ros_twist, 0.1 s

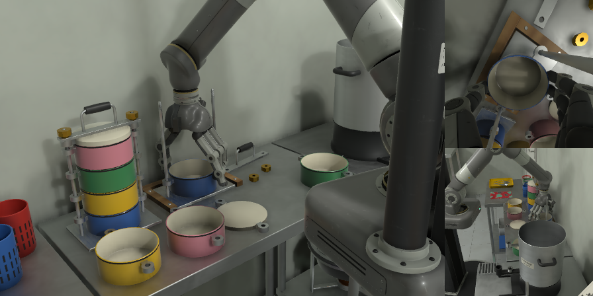R 590 205 62, 0 0 -100, -72 -69 0, 112, tips 0 -70 176, 30 61 178, 0 65 178, -30 94 176. Camera -450 570 559, 85 -37 -38, -41 -91 -4

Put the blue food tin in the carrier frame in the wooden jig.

twist: {linear: {x: 0.003, y: -0.001, z: -0.008}, angular: {x: 0.00, y: 0.00, z: 0.00}}
gripper: {position: 0.114}
thumb: {thumb_x: 0.000, thumb_y: -0.187, thumb_z: -0.011}
index: {index_x: 0.000, index_y: 0.128, index_z: 0.000}
middle: {middle_x: 0.000, middle_y: 0.158, middle_z: -0.010}
ring: {ring_x: 0.000, ring_y: 0.000, ring_z: 0.000}
